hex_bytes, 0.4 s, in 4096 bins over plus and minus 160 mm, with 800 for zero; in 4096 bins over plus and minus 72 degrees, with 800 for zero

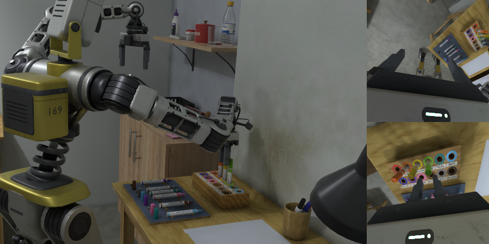R 178 511 1568, 1 100 1, 38 0 -92, 26. L -184 200 1763, 0 100 0, 81 0 -58, 110. Base. Camera 1400, 1 23 97, 100 -6 0

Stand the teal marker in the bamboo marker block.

2EC6BB9FE7FF62A801C49800800800800800800000800800800
